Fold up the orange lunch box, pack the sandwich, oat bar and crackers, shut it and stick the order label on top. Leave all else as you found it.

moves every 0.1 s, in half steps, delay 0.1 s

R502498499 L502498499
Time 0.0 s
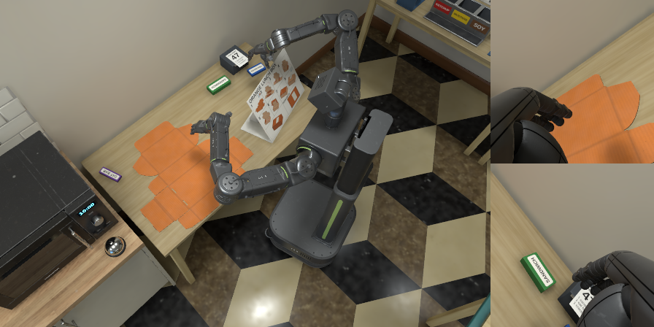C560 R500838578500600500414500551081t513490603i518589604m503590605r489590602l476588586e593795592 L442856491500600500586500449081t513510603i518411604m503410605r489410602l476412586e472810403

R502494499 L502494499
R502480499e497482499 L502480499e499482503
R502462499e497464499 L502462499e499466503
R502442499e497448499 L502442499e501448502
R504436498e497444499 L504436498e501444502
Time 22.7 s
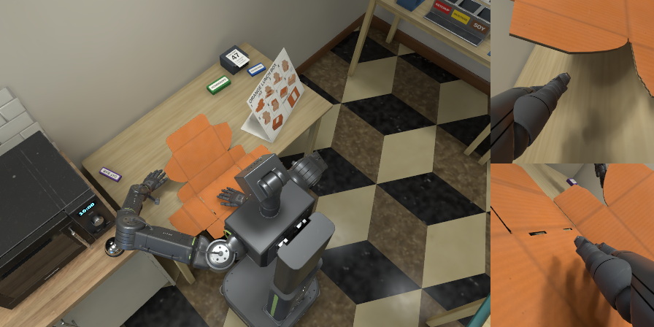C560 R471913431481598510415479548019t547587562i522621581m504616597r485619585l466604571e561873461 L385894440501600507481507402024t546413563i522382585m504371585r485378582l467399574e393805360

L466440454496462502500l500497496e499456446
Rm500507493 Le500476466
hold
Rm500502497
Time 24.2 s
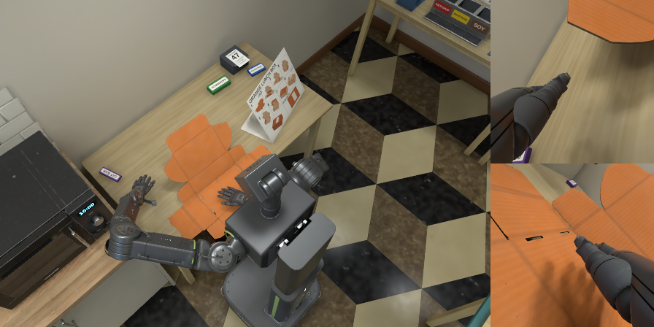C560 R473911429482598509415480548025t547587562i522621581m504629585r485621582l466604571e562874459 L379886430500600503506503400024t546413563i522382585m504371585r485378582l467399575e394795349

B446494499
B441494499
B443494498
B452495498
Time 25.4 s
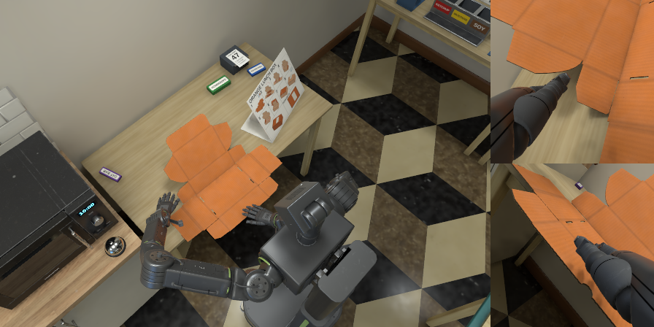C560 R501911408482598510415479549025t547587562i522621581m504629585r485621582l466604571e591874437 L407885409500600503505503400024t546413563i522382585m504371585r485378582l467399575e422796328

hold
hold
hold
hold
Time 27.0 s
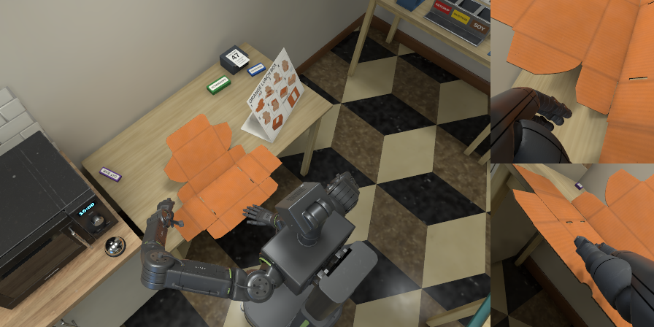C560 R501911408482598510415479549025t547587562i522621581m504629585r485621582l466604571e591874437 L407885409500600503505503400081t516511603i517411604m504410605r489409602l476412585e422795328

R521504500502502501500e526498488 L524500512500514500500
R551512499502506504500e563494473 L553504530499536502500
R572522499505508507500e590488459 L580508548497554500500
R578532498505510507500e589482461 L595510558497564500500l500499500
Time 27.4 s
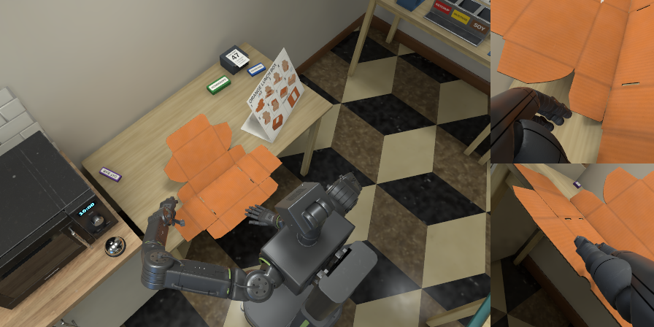C560 R505912408481598511416478550025t547587562i522621581m504629585r485621582l466604570e594873435 L411885411500600503495503400081t513510603i517411604m504410605r489410602l477413586e422797328

R564542497506508505500 L600512565497566500500
R545554494505506504500 L600516568499568502500
R526566491 L599520572499568502500
R515578492 L599522575498568499500
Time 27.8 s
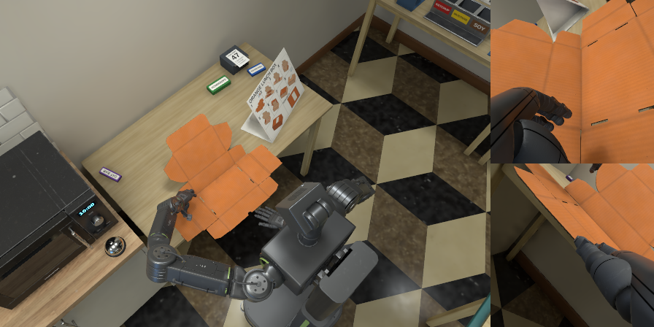C560 R514919408479597514419474553025t547587562i522621581m504629585r485621582l466604570e606871430 L427888422500600501460500408081t513510603i517411604m504410605r489410602l477413586e422806336

R499568504 L601534584498554499500
R479546524 L604552597500538500500
R465518541 L601570603500520500500
R455500549e468502528 L593582604502510501500
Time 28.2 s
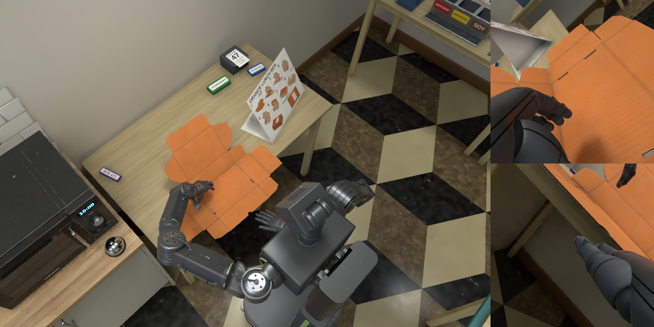C560 R512929410478597515419474553025t547587562i522621581m504629585r485621582l466604570e605873428 L444895437500600499435499424081t513510603i517411604m504410605r489410602l477413586e429818356

R463492540 L571580580
R476492524 L543568548503502500500
R489478509 L518554518
R497458500 L504544501
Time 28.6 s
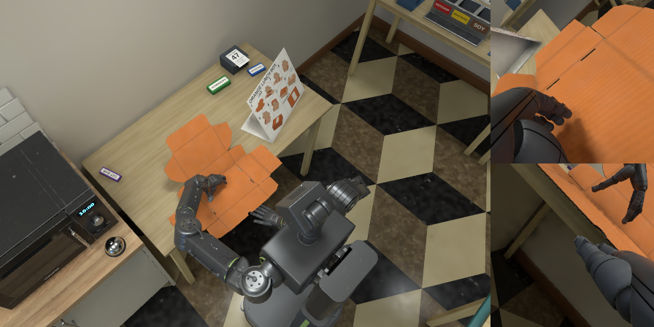C560 R508928415478597514419474553025t547587562i522621581m504629585r485621582l466604570e602873431 L453906448500600499433500426081t513510603i517411604m504410605r489410602l477413586e437826366

R497438500 L501530496
R496428502m500499501 L501520496
R491426511 L500516497
R483428520m500501499 Lm500501502
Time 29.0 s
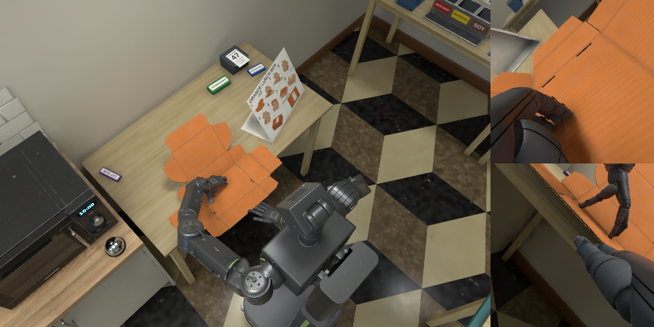C560 R507919415479597514419474553024t547587562i522621581m504626588r485621583l466604570e602871433 L453909448501600502433502426081t512511603i517411604m503410603r489410602l477413586e439831367

R472434529r501501499e480492530
R465442538m500503497r500502498 Lm499500503
R458454546
R453464552m500505495r500502497 Lm499500503
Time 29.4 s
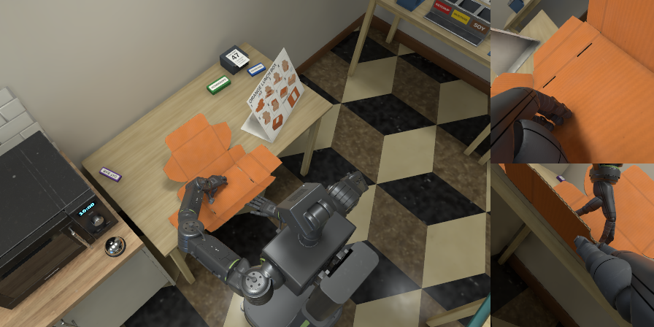C560 R504910419479597514419475553023t547587562i522621581m504624590r485619585l466604570e600870436 L453909448501600502433503426081t513511603i518411604m504410604r489410602l477413586e439831367

R447480555r501505494 Lt500498500
R446494557
R447510555m500509491r500504495 Lt500500499
R450524555m500510489r500500499 Lt500502499m500501502
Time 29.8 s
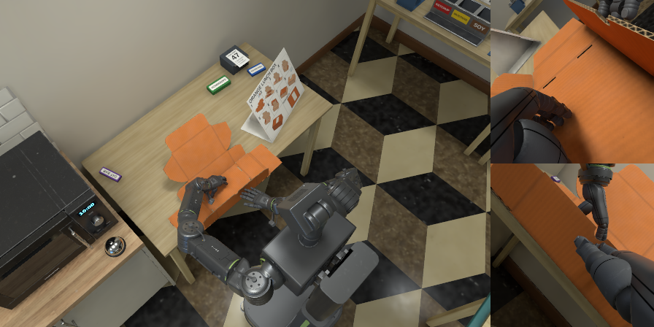C560 R496907428479597514419475553022t547587562i522621581m504623591r486623580l466604570e594870440 L453909448502600503433503426081t513510602i518411604m503410605r489410602l477413586e438831367

R457540550m500509489r500499501e471502512 Lt500504498
R462552544m499506492r500499502e474504506
R471560533m499504494e479508500 Lt500501500
R479560524m498502497 Lt500499502
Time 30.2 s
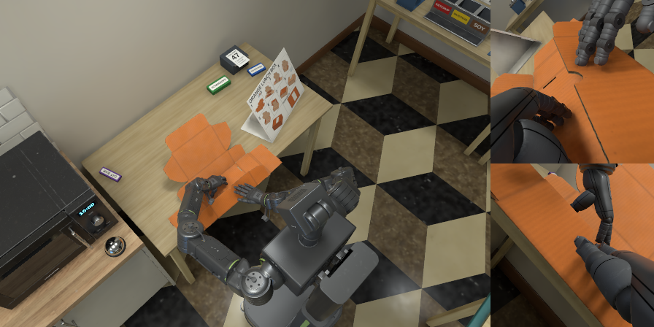C560 R489912435478596515419473553028t547587562i522621581m505634579r486624580l466604570e590870442 L453909448502600503433504426081t512513601i518411604m501409606r489410602l477413586e438831366

R488554516r499497504
R492542512i500499501m498498504r499494508 Lt500498501m503505501
Ri500499501m498496507 Lt501497501m504506501
R495526509i500499502m498495509r499491511 Lm504507501
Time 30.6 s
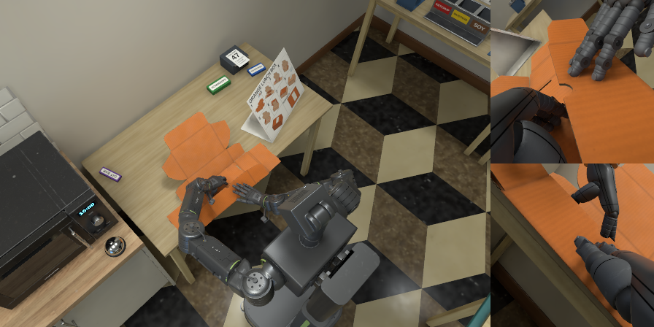C560 R488916436473595519421467552031t547587562i523623578m504639570r485629571l466604570e589872440 L454909448501600503433503425081t512512602i518411604m500407605r489410602l477413586e439832367

R507494495m498493511r499490512 Lm505507501
R525454474m498492513 Lt502497501m505508502
R556436448i500497504m498490514r499490513 Lm505508502
R586440421m498490513r499492510e552478500 Lt501496502m504509503
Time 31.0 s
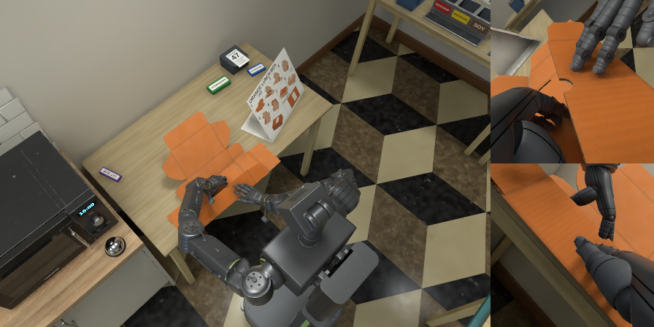C560 R489913435475595517420469552029t547587562i522622580m503635577r485623579l466604570e590871440 L453909448501600502433503426081t513513602i518411604m503407604r489410602l477413586e439831367

R615474427492504493500i500499501m499491510r500497504 Lt500495502
R634512452495510496500m500492508r501501499 Lt499495502m502510503
R638536492502514501500m501499502r501503497 Lt499495502m501511503
R636542532506518508500m501503498 Lt498495501
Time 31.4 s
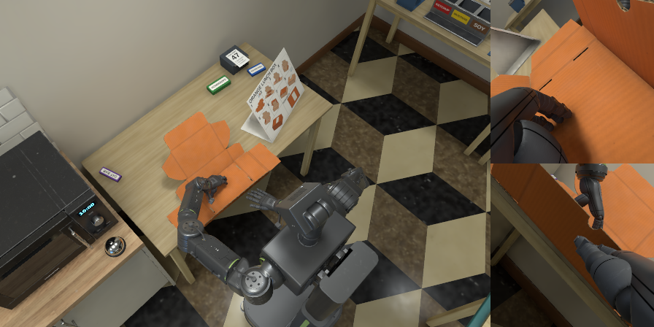C560 R506909425478596515421473555022t547587562i522620582m502624590r485619584l466604570e601867440 L453909448501600502433503425081t514512603i518411604m504408604r489410602l477413586e439831367

R621526565517522520500m501504496r500502498e593414509 Lm501512503
R604506587526522531500m501502497 Lt498494502
R574494577526518531500 Lm501512503
R543492548 Lm501512503
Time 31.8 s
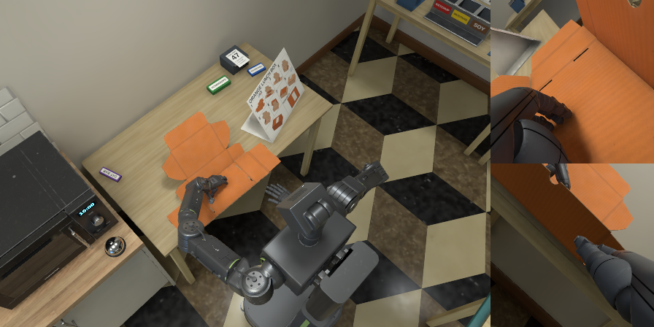C560 R525913436470591527432459561024t547587562i522620582m503628586r485622582l466604570e616855440 L453909448501600503433503426081t513511603i518411604m504408605r489410602l477413586e439831367

Rm500501500
Lm501513503
hold
hold
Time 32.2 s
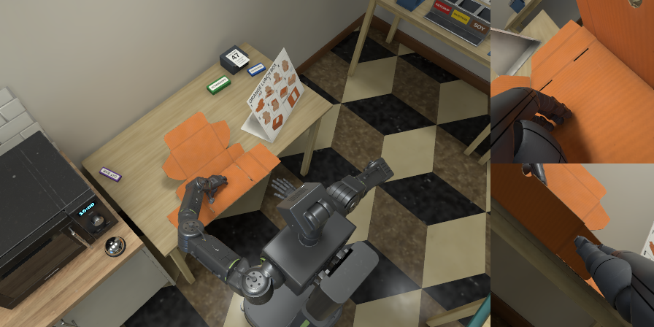C560 R529912440464588533436452560025t547587562i522620582m504629585r485622582l466604570e620850441 L453909448501600503433503426081t513510603i518411604m504409605r489410602l477413586e439831367

Rm500500499 Lm501514502
Rm500501499
R496498499m500500499
Rm500499500 Lm500514502
Rm500499501 Lt500496501
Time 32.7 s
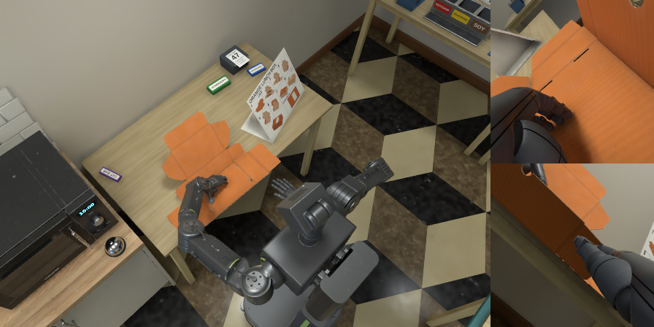C560 R528912440465588533436452560025t547587562i522620582m504629585r485622582l466604570e620850440 L454909449501600503433503426081t512510603i518411604m504410605r489410602l477413586e439831367

hold
hold
Lm500513503
hold
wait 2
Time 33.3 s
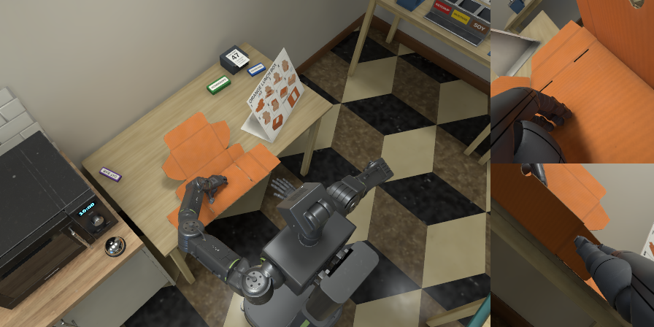C560 R528912440465588533436452560025t547587562i522620582m504629586r485622582l466604570e620850440 L454909448501600503433503426081t512510603i518411604m504410605r489410602l477413586e439831367

Lt501497501
Rt509494504i499496504m500498502
Rt519473517i498487513m500490509r501495505l500499501
Rt512447532i496477519m500476516r502486513l503494507
Rt483428538i496476517m500471516r503480515l506490511 Lt501497501
Rt451427525i497481510m500472510r503476514l508489511 Lt501498501
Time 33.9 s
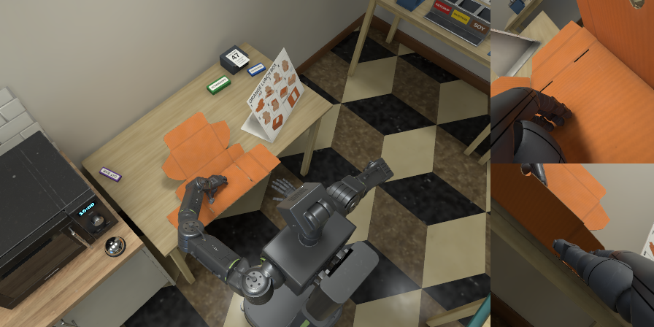C560 R528912440465588533436452560037t564564578i520608594m504618595r486616587l467603573e620850440 L454909448502600503433503426081t512510603i518411604m504411605r489410602l477413586e439831367

Rl507489509
Rt471474499r502489505
Rr501495502
Rt496496499 L497518492
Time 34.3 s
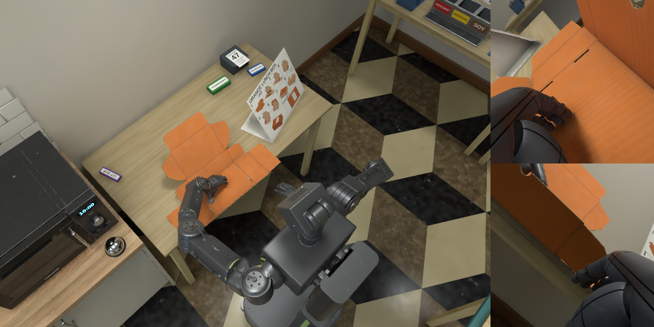C560 R528912440465588533436452560081t517493604i517587605m504590605r489593601l476589585e620850440 L454909448502600503433503426081t512510603i518411604m504411605r489410602l477413586e439831367

L496516480493494505500
Rl501499501 L495516469495488503500m500511502
Rt499500500 L496516468m500512502
Rl500501500 Lt503500500
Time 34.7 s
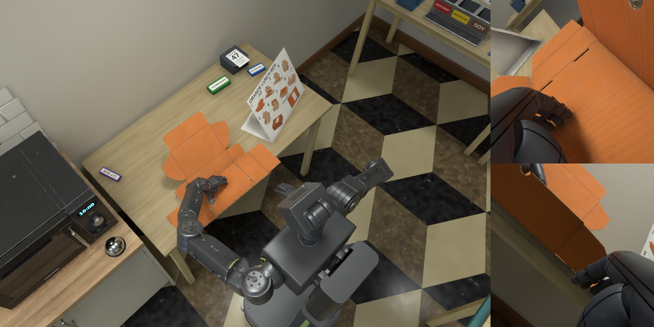C560 R528912440465588533436452560081t513489603i517586605m504590605r490590602l476588586e620850440 L454909448501600503435503424081t511509604i518411604m503408605r489410602l477413586e437830366

Lm501515502
L498516487493498502500t505501500m501515502
Lt506501500m501516502
Lt506501500
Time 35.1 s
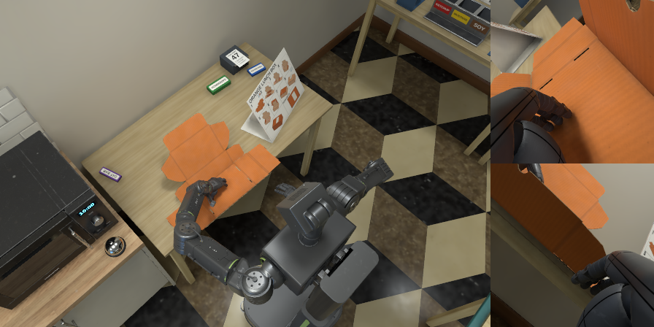C560 R528912440465588533436452560081t513489603i517586605m504590605r490590602l476588586e620850440 L454909445501600503437503423081t510509603i518411604m502408605r489410602l477413586e436829364

Lt505501500
Lm502517502
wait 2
Lt502499500m502517502
Lm502518502
hold
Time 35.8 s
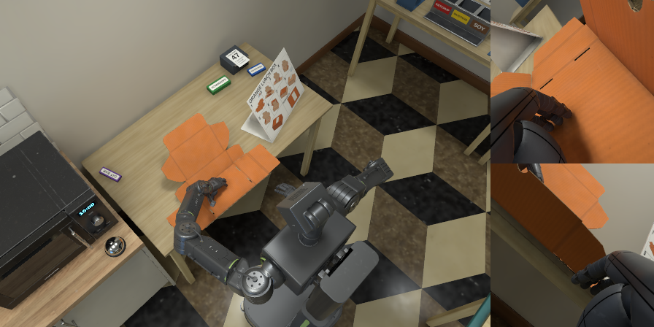C560 R528912440465588533436452560081t513489603i517586605m504590605r490590602l476588586e620850440 L454909445501600502437503422081t514511603i518411604m503409605r489410602l477413586e436829364

Lt502498500
Lt502498501m502519502
Lt502497501
hold
Lt501496501m502520502
Lm502519502
Lt501496501
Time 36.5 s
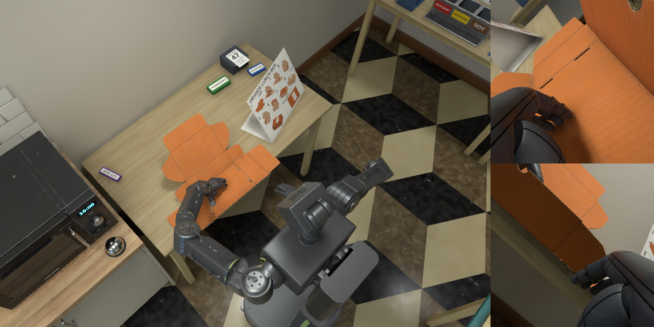C560 R528912440465588533436452560081t513489603i517586605m504590605r490590602l476588586e620850440 L454909445501600502437503422081t514510603i518411604m503410605r489410602l477413586e436829364

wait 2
Lt500497500m502513502
Lm502511503
Lt500498500
Lm502510503
